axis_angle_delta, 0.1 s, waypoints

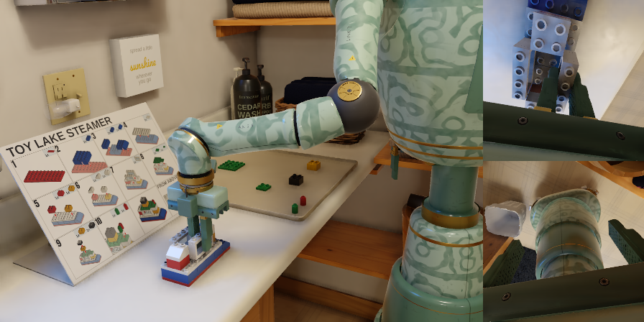R 250 -35 14, 0 0 -100, 0 -100 0, 110. L -115 589 61, 0 0 -100, -58 -82 0, 14. Base. Camera -943 589 522, 94 -10 -34, -12 -99 -5

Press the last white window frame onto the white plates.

right position: 0.0 0.0 0.0
left position: 0.0 -0.1 -0.5; rotation: 0.72 -0.70 0.04 0.3; gripper: 0.0
base: 0.0 0.0 0.0
